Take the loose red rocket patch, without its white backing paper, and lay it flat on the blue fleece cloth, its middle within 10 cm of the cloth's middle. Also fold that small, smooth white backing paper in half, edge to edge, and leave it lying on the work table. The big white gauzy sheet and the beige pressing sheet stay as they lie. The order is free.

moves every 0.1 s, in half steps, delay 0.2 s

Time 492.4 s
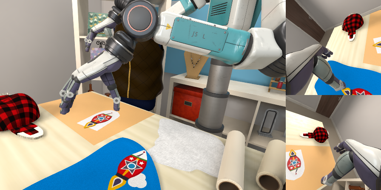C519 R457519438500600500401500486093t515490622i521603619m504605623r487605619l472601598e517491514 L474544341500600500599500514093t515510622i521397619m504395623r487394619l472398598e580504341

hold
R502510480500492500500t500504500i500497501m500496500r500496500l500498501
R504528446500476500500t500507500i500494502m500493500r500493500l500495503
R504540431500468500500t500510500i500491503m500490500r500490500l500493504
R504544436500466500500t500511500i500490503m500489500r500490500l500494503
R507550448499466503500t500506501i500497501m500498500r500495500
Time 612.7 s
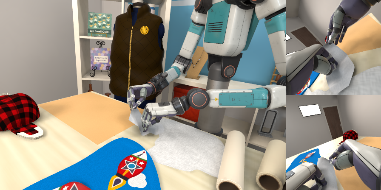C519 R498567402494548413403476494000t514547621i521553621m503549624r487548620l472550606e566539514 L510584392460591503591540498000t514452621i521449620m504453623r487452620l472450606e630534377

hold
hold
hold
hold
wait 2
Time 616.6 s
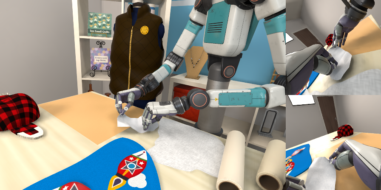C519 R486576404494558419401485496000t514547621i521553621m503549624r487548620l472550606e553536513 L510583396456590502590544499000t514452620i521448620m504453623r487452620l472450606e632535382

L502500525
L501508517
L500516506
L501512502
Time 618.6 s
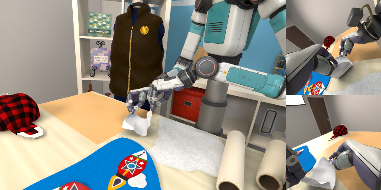C519 R498574401481557420402489515000t515547621i521553621m503549624r487548620l472550606e571542507 L517562390474596505596526488000t514456621i522446620m504450622r487449620l472447607e631528361

R519510494499508498500 L508502484t505471482i498518491m501512495r500504500
Lt508463473i496523488m502515493
R501502502
Li498524488
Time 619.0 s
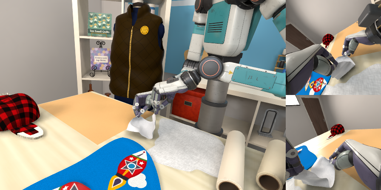C519 R502576400477557421403490521000t515547621i521553621m503549624r487548620l472550606e579543503 L519562386477597505596524487000t514453620i521448620m506451623r487452620l472450606e632525356

Lt508463473i497524487m500515492
Lt508464473
L500500500t500505502i500499501m499497500r500496500l500496501
R500498500 Lt500506502i500498501
Lt500506501i500498501m499496500
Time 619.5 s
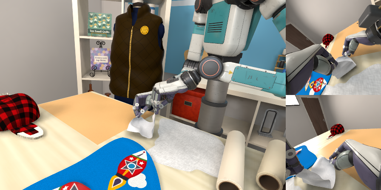C519 R502576400477557421403490521000t515547621i521553621m503549624r487548620l472550606e579543503 L519562386477597505596524487000t514451620i522449620m504452624r487453620l472450606e632525356

Lt500501500i500501500m499499500
L501500502
Lt500497499i500502499
Lt500498499
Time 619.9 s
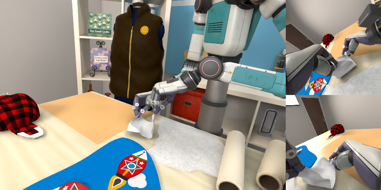C519 R502576400477557421403490521000t515547621i521553621m503549624r487548620l472550606e579543503 L519563386477597505596524487000t514456621i522447621m503448624r487449620l472446607e632525356

Lt501498499
Lt501498499i500502499m501502499
R500500500 L506504500502500499500t501499499i500501499m500501499r500499500
L515512500503500497500t500505500i501497501m500496499r500495500l500496501
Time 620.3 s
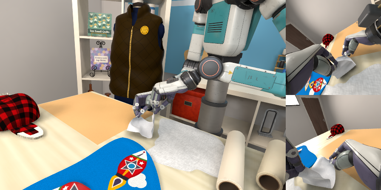C519 R502576400477557421403490521000t515547621i521553621m503549624r487548620l472550606e579543503 L519563386477597505596524487000t514455621i523447620m503448624r487449620l472446607e632525356

R500500500 L520518501503500497500t500511501i500492502m500492500r500494499l499492501
R498502501502500499500 L518520501500500496500t500512501m500491500r500494499l501493501
L512522502500500496500t500507501m501495500r500494500l501495500
R500502500 L503520503500500496500t501506500i499495501m501494500r500492501l501494500
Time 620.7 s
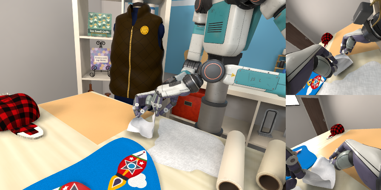C519 R502576400477558421403490521000t515547621i521553621m503549624r487548620l472550606e579543503 L523566387479598506597521487007t514464621i523440622m503442623r487443619l472440608e634524356

L495514504498500496500
R500502500 L486506503498500496500t501506500i499493501m500493500r500493500l500493500
R498502501503500501500 L480504504500500494500t501506501i499494500m500494500r500494500l500494500
L478504505i499496500l500495500
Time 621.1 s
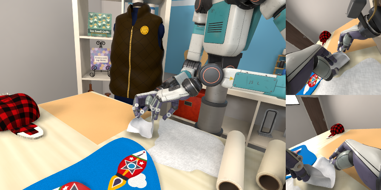C519 R502577400478558422403490520000t515547621i521553621m503549624r487548620l472550606e578543503 L522569387482598506597519487017t514469621i522436623m504436623r487436620l473434608e634525357

R500500500 L476506505498500496500
R500502500 L476508504498500496500
R500502500502502499500 L476510504500500496500
L476512504
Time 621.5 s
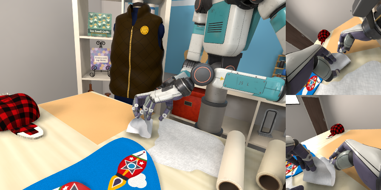C519 R502577400477559422403489520000t515547621i521553621m503549624r487548620l472550606e578543502 L517571388486599505598515487028t515474622i521431623m504431623r487431620l473429608e625529357

R500500500 L479514502
R500502500 L484514502
L490510502
R500500500 L496504502
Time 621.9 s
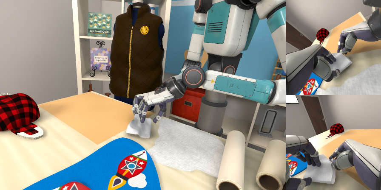C519 R502578400477559423403489521000t515547621i521553621m503549624r487548620l472550606e578543502 L512574389487599506598514487028t515474622i521431623m504431623r487431620l473429608e620531358

hold
hold
hold
L496508500499500509500
L489516500501500517500
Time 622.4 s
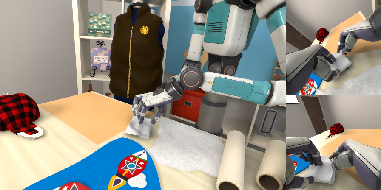C519 R502578400477559423403489521000t515547621i521553621m503549624r487548620l472550606e578543502 L511575389487599506598514487028t515474622i521431623m504431623r487431620l473429608e620531359

L487520501503500523500
L489520500504500526500
L493520499504500524500
L497518497503500523500
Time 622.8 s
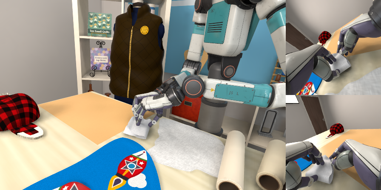C519 R502578400477559423403489521000t515547621i521553621m503549624r487548620l472550606e578543502 L508579389471595507595530487028t515474622i521431623m504431623r487431620l473429608e624532362

L497514499502500516500
L498512501501500508500
L500510500
L500510500
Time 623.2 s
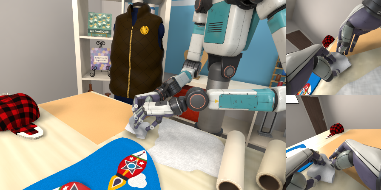C519 R502578400477559423403489521000t515547621i521553621m503549624r487548620l472550606e578543502 L507582389460591509590541488027t515474622i521431623m504431623r487431620l473429608e626532364

L500510500
Lt499502500
Lt499503501
Lt499504501
hold
Lt499505502
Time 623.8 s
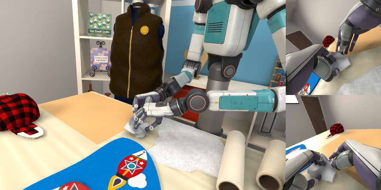C519 R502578400477559423403489521000t515547621i521553621m503549624r487548620l472550606e578543502 L507582389460591509590541488025t515471621i521431623m504431623r487431620l473429608e626532364

R500500500502500499500 L500504500499500498500t499506502
R500500500502502499500 L500498500496500491500
R501498502500504500500 L500488500496500484500t499507502
R502498504500506500500 L506480498494506481500
R502498504500508500500 L512474493495514478500t500499500i500501500m500502500r500503500l500499500
R501500502500508500500e506500493 L518474491496520480500t501492499i500504500m500506500r500506500l500502500
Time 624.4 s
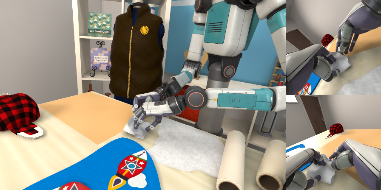C519 R502578401475560424403489523000t515547621i521553621m503549624r487548620l472550606e580543501 L508581389467594507593533486030t514476623i521431623m504431623r487431620l473429608e624531361

R501500502500506500500e504500494 L520474490497522486500t501491499
R501500502500506500500 L518478486497522488500t500493499i500505500m500506500r500506500
R502500504500506500500 L517482482498520490500t500495500i500505500m500506500r500506500l500502500
R501500502500506500500 L511486480498514494500t500495500i500505499m500506500r500506500l500502500
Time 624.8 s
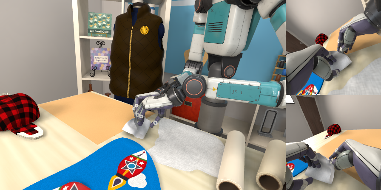C519 R502578401471560425405489528000t515547621i521553621m503549624r487548620l472550606e582543499 L512575387481598507594521471019t515470622i521435623m504436623r487436620l473430608e618522344

R501498502500508500500 L507492484499510498500i500504499m500506500r500506500l500502500
R502498504500508500500 L503496492500506500500t500496500m500506500r500506500
R502498504500506500500 L498498496501504502500t500496500m500506500r500506500l500502500
R502500504500506500500 L495500498t500495500i500499501m500506500r500506500l500503500
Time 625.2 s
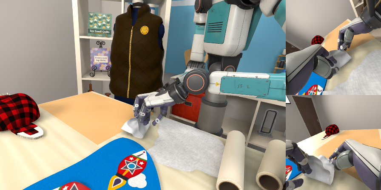C519 R502578402468560427406489533000t515547621i521553621m503549624r487548620l472550606e585543497 L514573383485599508591517462008t515465622i521441622m504443623r487443620l473432608e616516336

R501500502500506500500 L495500498500502500500t500495500m500506500r500506500l500506500
Lt500495500m500501500r500501500l500507500
Lt500496500i500502500l500507500
Li500504499l500507499
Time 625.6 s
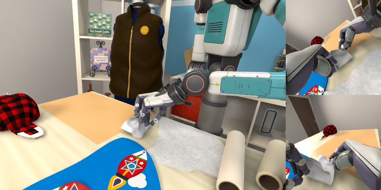C519 R502578402465560428408489537000t515547621i521553621m503549624r487548620l472550606e586543496 L513573382485598508590517460000t515460622i521440622m504451623r487450620l472437608e615515334

Li500505499l500506499
L498502501
L488506503498496496500
L480512504497494493500i500504499
